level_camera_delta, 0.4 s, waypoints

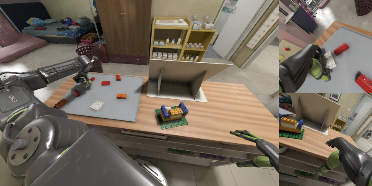R 406 437 97, -24 91 34, 24 -29 93, 96, tips 15 -12 123, 21 106 124, 4 106 125, -13 107 122, -28 104 102. L -399 460 530, 0 100 1, 94 0 -34, 32, tips 14 -13 111, 16 -78 108, 6 -44 67, -10 -40 60, -21 -40 54. Base. Head 33 47. Camera 510, 0 73 68, 100 0 0

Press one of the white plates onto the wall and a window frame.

R500500500 L608473473499520500485t502480495i502515496m500500496r500499498l500499497 B500500500
